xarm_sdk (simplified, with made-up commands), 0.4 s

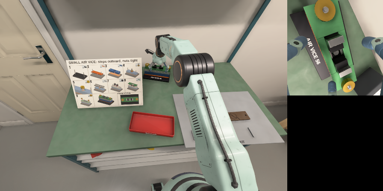R 770 39 104, 36 -2 -93, 42 -89 18, 111, tips 0 -60 146, 50 29 146, -67 31 144. Base. Head -5 52. Camera 43 204 700, 61 -5 -79, -9 -100 0
arm.set_servo_cartesian([769.9, 39.3, 103.8, 169.1, -18.3, 29.0])
arm.set_gripper_position(666)
arm.move_thumb(0.0, -59.6, 146.4)
arm.move_index(50.1, 29.4, 146.3)
arm.move_middle(-66.6, 30.6, 144.2)
base.move(0.0, 0.0, 0.0)
head.move(-5.1, 52.0)

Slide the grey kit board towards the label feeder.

arm.set_servo_cartesian([764.9, 37.7, 137.5, 168.7, -18.3, 29.8])
arm.set_gripper_position(615)
arm.move_thumb(0.0, -58.6, 146.3)
arm.move_index(50.2, 29.8, 146.0)
arm.move_middle(-51.0, 30.6, 146.3)
